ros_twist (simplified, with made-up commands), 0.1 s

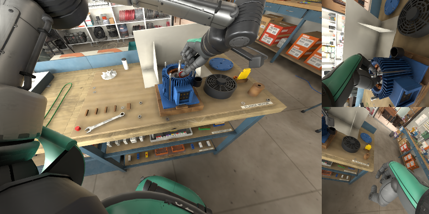R 381 -332 275, 1 1 -100, 99 17 1, 11, tips 18 29 106, 17 66 108, 7 43 74, -10 40 66, -22 39 60. L 504 87 178, -8 54 -84, -99 -14 1, 0, tips 15 -38 124, 16 -58 125, 7 -44 66, -10 -41 58, -22 -40 53. Base. Head 21 43. Camera 139 30 411, 58 26 -77, 36 -93 -5

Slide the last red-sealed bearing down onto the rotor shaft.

right_twist: {linear: {x: 0.000, y: 0.000, z: 0.000}, angular: {x: 0.00, y: 0.00, z: 0.00}}
right_gripper: {position: 0.011}
right_thumb: {thumb_x: 0.000, thumb_y: 0.000, thumb_z: 0.000}
right_index: {index_x: 0.000, index_y: 0.000, index_z: 0.000}
right_middle: {middle_x: 0.000, middle_y: 0.000, middle_z: 0.000}
right_ring: {ring_x: 0.000, ring_y: 0.000, ring_z: 0.000}
right_little: {little_x: 0.000, little_y: 0.000, little_z: 0.000}
left_twist: {linear: {x: -0.005, y: -0.014, z: 0.049}, angular: {x: 0.00, y: 0.00, z: 0.00}}
left_gripper: {position: 0.000}
left_thumb: {thumb_x: 0.000, thumb_y: 0.000, thumb_z: 0.000}
left_index: {index_x: 0.000, index_y: 0.000, index_z: 0.000}
left_middle: {middle_x: 0.000, middle_y: 0.000, middle_z: 0.000}
left_ring: {ring_x: 0.000, ring_y: 0.000, ring_z: 0.000}
left_little: {little_x: 0.000, little_y: 0.000, little_z: 0.000}
cmd_vel: {linear: {x: 0.000, y: 0.000}, angular: {z: 0.00}}
head: {pan: 0.00, tilt: 0.00}
